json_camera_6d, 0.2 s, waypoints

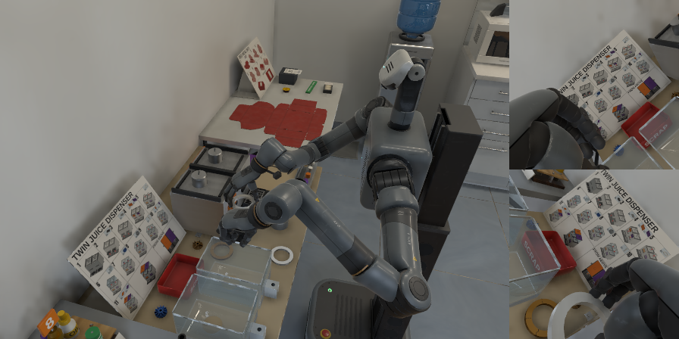R -44 112 1359, -3 81 59, -97 11 -20, 80, tips 16 -5 124, 28 92 124, 6 92 125, -13 42 57. L -47 186 996, -9 78 61, 91 31 -27, 17, tips 17 -30 123, 25 -64 124, 6 -63 125, -13 -40 66. Base. Camera 1115, 1 -81 -59
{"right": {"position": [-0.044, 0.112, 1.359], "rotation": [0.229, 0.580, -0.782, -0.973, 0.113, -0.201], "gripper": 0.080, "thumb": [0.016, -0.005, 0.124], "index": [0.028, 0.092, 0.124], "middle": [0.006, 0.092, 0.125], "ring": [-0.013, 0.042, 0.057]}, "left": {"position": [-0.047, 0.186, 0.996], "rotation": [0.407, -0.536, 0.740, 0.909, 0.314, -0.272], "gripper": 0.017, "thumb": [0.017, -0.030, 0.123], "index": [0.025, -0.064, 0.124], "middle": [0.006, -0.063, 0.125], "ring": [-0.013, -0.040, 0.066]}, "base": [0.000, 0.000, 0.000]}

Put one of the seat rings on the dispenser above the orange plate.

{"right": {"position": [-0.073, 0.069, 1.357], "rotation": [0.228, 0.587, -0.777, -0.973, 0.115, -0.199], "gripper": 0.065, "thumb": [0.017, 0.012, 0.126], "index": [0.027, 0.083, 0.125], "middle": [0.006, 0.084, 0.124], "ring": [-0.013, 0.042, 0.058]}, "left": {"position": [-0.047, 0.186, 0.996], "rotation": [0.407, -0.535, 0.740, 0.909, 0.314, -0.272], "gripper": 0.017, "thumb": [0.017, -0.030, 0.123], "index": [0.025, -0.064, 0.124], "middle": [0.006, -0.063, 0.125], "ring": [-0.013, -0.040, 0.067]}, "base": [0.000, 0.000, 0.000]}
